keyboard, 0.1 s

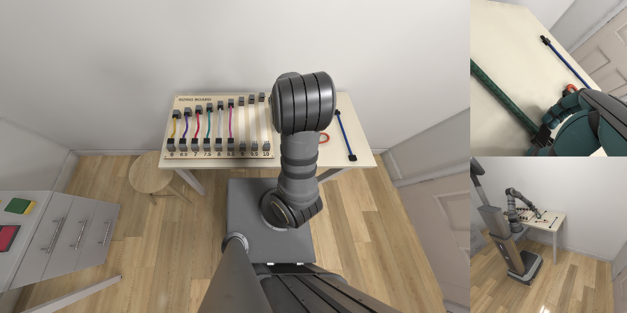R 261 603 408, 0 100 0, 100 0 -6, 36, tips 13 15 104, 17 63 105, 4 64 105. Base. Head 0 66. Camera 1415, 0 91 41, 100 0 0

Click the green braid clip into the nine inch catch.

> x8 thumb 0 2 0 index 0 -2 0 middle 0 -2 0
